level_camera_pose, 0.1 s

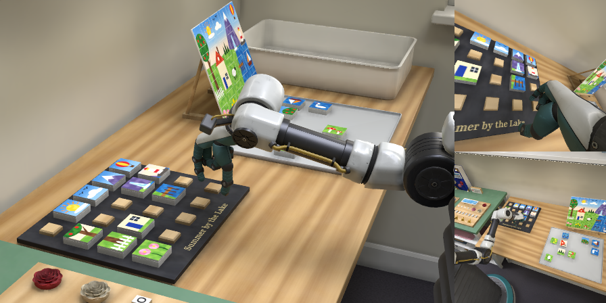R -9 621 1210, 0 100 0, -65 0 76, 36, tips 15 12 124, 15 82 126, 6 43 74, -10 40 66, -21 39 59. Base. Camera 686, 1 42 91, 100 -3 0
R498655553500600500435500576036t500500500i500500500m500500500r500500500l500500500 B500500500

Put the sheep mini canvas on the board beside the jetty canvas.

R512655563500600500453500588036t500501500m500500499
